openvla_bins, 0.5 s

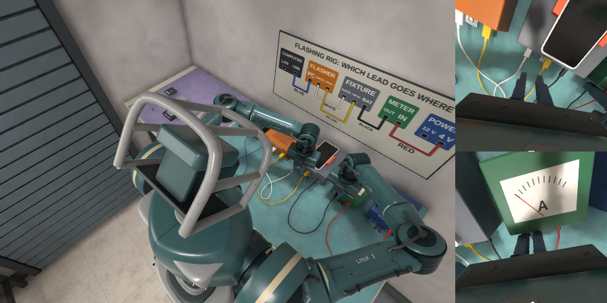R 420 165 935, 4 62 78, 69 55 -48, 9. L 285 72 972, 7 62 78, 84 39 -38, 20. Base. Camera 904, -6 -61 -79

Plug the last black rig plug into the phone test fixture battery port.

131 125 130 128 128 128 0 128 128 128 128 128 128 46 128 128 128
